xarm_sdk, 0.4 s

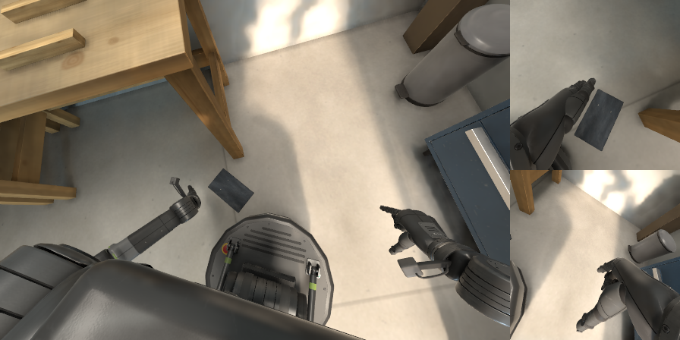R 307 -298 462, -19 0 -98, 97 18 -19, 72, tips 15 -12 123, 15 106 124, 6 44 75, -10 40 66, -22 38 60. L 307 345 259, 59 -31 -75, 32 -76 57, 30, tips 56 -104 75, 27 -143 97, 4 -153 102, -17 -145 97, -39 -123 85. Base. Head 15 50. Camera 286 20 1011, 19 17 -97, 23 -97 -12
right.set_servo_cartesian([307.0, -298.2, 462.3, -169.1, -2.0, 100.0])
right.set_gripper_position(634)
right.move_thumb(15.1, -11.9, 123.1)
right.move_index(15.1, 105.9, 123.6)
right.move_middle(6.1, 43.6, 74.5)
right.move_ring(-10.1, 40.4, 65.9)
right.move_little(-21.5, 38.5, 59.7)
left.set_servo_cartesian([307.1, 344.6, 259.5, 142.9, -20.3, 37.5])
left.set_gripper_position(263)
left.move_thumb(55.7, -103.6, 74.6)
left.move_index(27.1, -143.3, 96.9)
left.move_middle(4.0, -153.2, 101.9)
left.move_ring(-17.4, -144.9, 97.3)
left.move_little(-39.5, -123.2, 85.0)
base.move(0.0, 0.0, 0.0)
head.move(14.9, 50.0)

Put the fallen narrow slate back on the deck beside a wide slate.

right.set_servo_cartesian([307.3, -298.1, 463.0, -169.2, -2.0, 100.0])
right.set_gripper_position(632)
right.move_thumb(14.8, -11.5, 123.1)
right.move_index(15.2, 106.0, 123.6)
right.move_middle(6.2, 43.3, 74.0)
right.move_ring(-10.1, 40.5, 65.8)
right.move_little(-21.3, 38.5, 59.7)
left.set_servo_cartesian([320.8, 344.6, 194.6, 137.6, -22.0, 50.5])
left.set_gripper_position(260)
left.move_thumb(56.3, -103.5, 74.8)
left.move_index(26.6, -142.9, 97.4)
left.move_middle(4.0, -152.9, 102.2)
left.move_ring(-17.4, -144.6, 97.5)
left.move_little(-39.5, -123.3, 84.8)
base.move(-0.1, 0.2, 0.0)
